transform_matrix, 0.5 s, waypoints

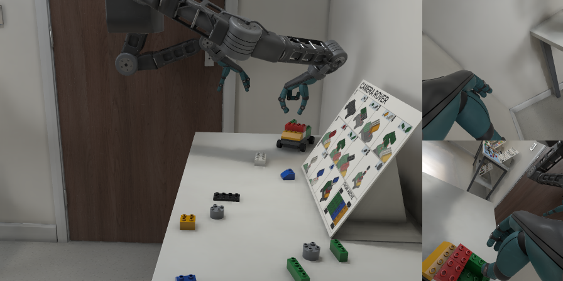R 525 -156 118, -3 2 -100, -88 48 4, 30, tips 15 24 124, 23 69 125, 6 70 125, -10 40 66. L 360 232 121, 1 0 -100, -100 0 -1, 96, tips 15 12 123, 21 -106 124, 4 -106 125, -13 -107 122. Base. Camera 160 -1615 449, 6 96 -29, 100 -6 1
right matrix: -0.476 -0.879 -0.032 0.525 -0.879 0.476 0.025 -0.156 -0.007 0.040 -0.999 0.118; gripper: 0.030; thumb: 0.015 0.024 0.124; index: 0.023 0.069 0.125; middle: 0.006 0.070 0.125; ring: -0.010 0.040 0.066
left matrix: 0.003 -1.000 0.006 0.360 -1.000 -0.003 0.004 0.232 -0.004 -0.006 -1.000 0.121; gripper: 0.096; thumb: 0.015 0.012 0.123; index: 0.021 -0.106 0.124; middle: 0.004 -0.106 0.125; ring: -0.013 -0.107 0.122
base: 0.000 0.000 0.000

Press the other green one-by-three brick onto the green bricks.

right matrix: -0.463 -0.886 -0.031 0.514 -0.886 0.462 0.024 -0.144 -0.007 0.039 -0.999 0.118; ring: -0.010 0.040 0.065
left matrix: 0.003 -1.000 0.006 0.361 -1.000 -0.003 0.003 0.232 -0.003 -0.006 -1.000 0.121
base: 0.013 -0.002 -0.017
